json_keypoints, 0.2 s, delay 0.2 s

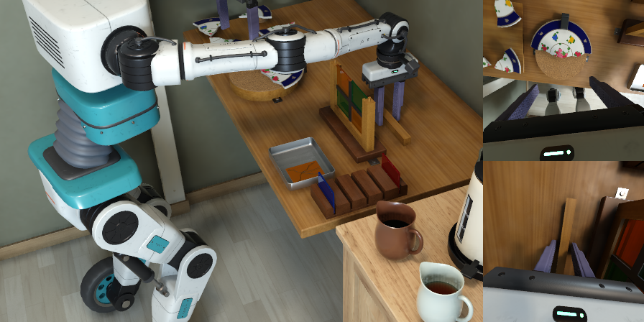R 623 -394 17, 0 0 -100, -96 28 0, 38. L 434 -21 183, 0 0 -100, 0 -100 0, 128. Base. Camera -470 -1482 1131, 40 67 -63, 82 -57 -9
{"right": {"points": [623.7, -394.6, 136.9, 651.1, -402.5, 16.8, 595.6, -386.3, 17.0]}, "left": {"points": [434.4, -21.2, 302.7, 434.5, -95.2, 182.7, 434.4, 52.8, 182.7]}, "base": [0.0, 0.0, 0.000]}

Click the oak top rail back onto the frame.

{"right": {"points": [622.9, -394.0, 136.7, 633.0, -397.2, 16.8, 613.8, -391.6, 16.7]}, "left": {"points": [434.1, -21.5, 302.6, 434.2, -95.5, 182.6, 434.2, 52.5, 182.6]}}
